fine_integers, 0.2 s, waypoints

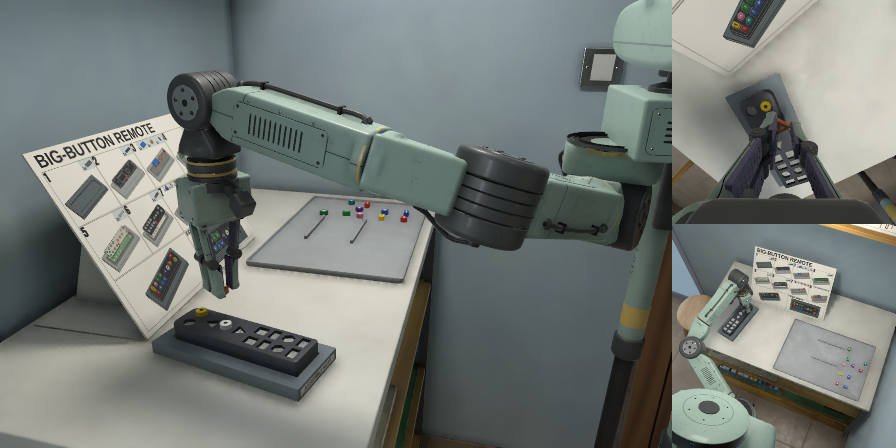R 754 225 93, -1 -1 -100, -59 -81 1, 16. Camera 444 846 419, 22 -92 -34, -97 -23 0
75381,22517,9340,29750,-9769,-175,1627

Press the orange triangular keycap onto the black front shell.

75599,25038,8440,29246,-11331,-67,950
